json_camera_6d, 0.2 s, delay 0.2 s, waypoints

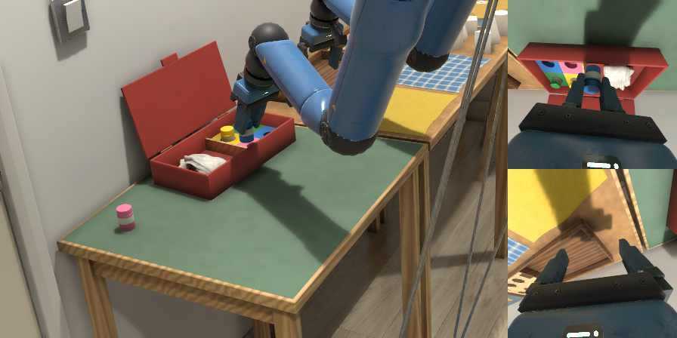R 156 -248 2084, -7 76 65, -82 33 -47, 94. L -14 -97 1818, -19 69 70, -72 38 -57, 31. Base. Camera 853, -11 -88 -45
{"right": {"position": [0.156, -0.248, 2.084], "rotation": [0.572, 0.563, -0.597, -0.818, 0.332, -0.470], "gripper": 0.094}, "left": {"position": [-0.014, -0.097, 1.818], "rotation": [0.662, 0.619, -0.422, -0.723, 0.382, -0.575], "gripper": 0.031}, "base": [0.000, 0.000, 0.000]}

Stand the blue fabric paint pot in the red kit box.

{"right": {"position": [0.154, -0.248, 2.084], "rotation": [0.577, 0.565, -0.589, -0.814, 0.337, -0.474], "gripper": 0.094}, "left": {"position": [0.018, -0.142, 1.898], "rotation": [0.629, 0.638, -0.444, -0.757, 0.375, -0.535], "gripper": 0.022}, "base": [0.000, 0.000, 0.000]}
